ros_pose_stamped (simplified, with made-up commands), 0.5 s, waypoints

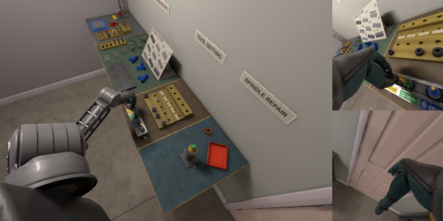R 344 -400 484, 0 0 -100, 100 0 0, 96, tips 15 -12 123, 21 106 124, 4 106 125, -13 107 122. L 247 614 69, 0 0 -100, -71 -71 0, 18, tips 16 -28 124, 24 -62 125, 7 -61 125, -10 -43 56. Base. Head 63 56. Camera 192 64 782, 25 50 -83, 89 -45 0
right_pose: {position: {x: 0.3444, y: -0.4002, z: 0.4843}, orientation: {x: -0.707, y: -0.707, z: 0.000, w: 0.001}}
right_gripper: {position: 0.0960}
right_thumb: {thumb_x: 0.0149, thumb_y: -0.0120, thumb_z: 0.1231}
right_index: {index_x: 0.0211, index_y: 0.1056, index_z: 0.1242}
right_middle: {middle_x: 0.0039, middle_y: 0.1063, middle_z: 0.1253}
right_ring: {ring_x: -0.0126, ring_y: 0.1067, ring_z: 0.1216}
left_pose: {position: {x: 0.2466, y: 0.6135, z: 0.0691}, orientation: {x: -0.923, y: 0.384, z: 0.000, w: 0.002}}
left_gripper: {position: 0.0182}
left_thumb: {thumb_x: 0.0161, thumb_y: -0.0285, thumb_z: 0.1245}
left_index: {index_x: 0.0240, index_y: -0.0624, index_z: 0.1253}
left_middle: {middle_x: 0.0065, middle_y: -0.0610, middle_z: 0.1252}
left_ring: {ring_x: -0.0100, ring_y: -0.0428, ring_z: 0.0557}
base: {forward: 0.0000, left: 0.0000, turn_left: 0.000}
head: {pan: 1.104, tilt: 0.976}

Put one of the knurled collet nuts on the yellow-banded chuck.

right_pose: {position: {x: 0.3445, y: -0.4003, z: 0.4847}, orientation: {x: -0.707, y: -0.707, z: 0.000, w: 0.001}}
left_pose: {position: {x: 0.2474, y: 0.6128, z: 0.0684}, orientation: {x: -0.861, y: 0.508, z: 0.000, w: 0.002}}
left_gripper: {position: 0.0031}
left_thumb: {thumb_x: 0.0171, thumb_y: -0.0466, thumb_z: 0.1185}
left_index: {index_x: 0.0220, index_y: -0.0545, index_z: 0.1223}
left_middle: {middle_x: 0.0055, middle_y: -0.0550, middle_z: 0.1232}
left_ring: {ring_x: -0.0100, ring_y: -0.0428, ring_z: 0.0556}
base: {forward: 0.0000, left: 0.0000, turn_left: -0.001}
